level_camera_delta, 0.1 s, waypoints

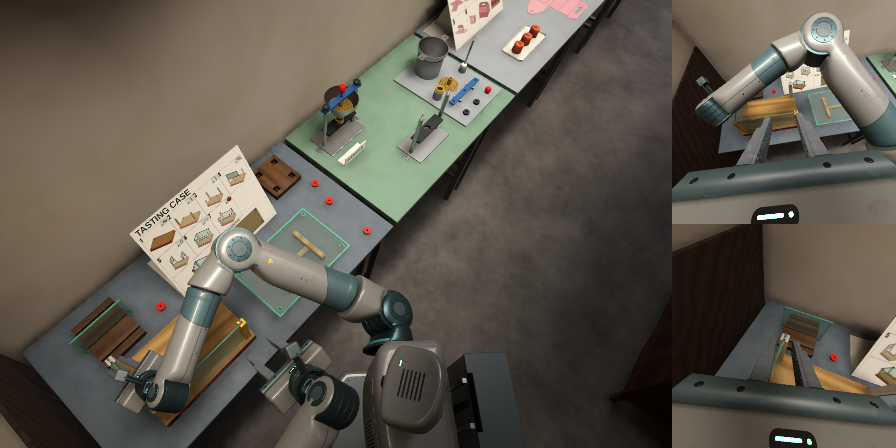R -471 1221 246, -69 64 34, 43 -1 90, 29. L -92 983 235, -52 71 48, 68 0 74, 45. Base. Camera 1437, 5 87 48, 100 -6 0

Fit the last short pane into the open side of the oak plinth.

R485493522500480500500 L500500500500500500500 B500500500
